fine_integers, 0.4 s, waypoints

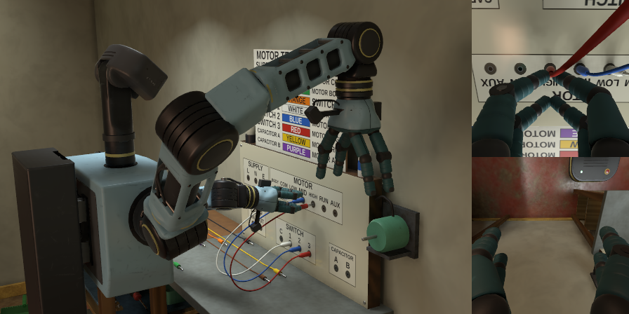R 319 -419 444, 0 0 -100, 0 100 0, 112, tips 19 -66 131, 19 66 131, -19 66 131, -19 -66 131. L 566 133 234, 98 0 -21, 0 100 1, 2, tips 19 10 131, 19 -9 131, -19 -6 130, -19 6 130. Base. Camera -310 -1211 691, 45 87 -20, 88 -47 -3
31857,-41943,44371,2,-31405,-23,11170,1858,-6587,13115,1857,6573,13120,-1857,6573,13120,-1857,-6572,13121,56605,13344,23433,65,17841,22,193,1902,953,13066,1857,-861,13114,-1857,-587,13007,-1857,640,13017,0,0,0

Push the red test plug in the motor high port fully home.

31994,-41902,44353,6,-31398,-11,11170,1858,-6583,13116,1857,6567,13122,-1857,6567,13123,-1857,-6567,13122,58422,13370,23499,28,17873,5,0,1887,387,12853,1857,100,12709,-1857,22,12716,-1857,36,12702,17,-33,-2
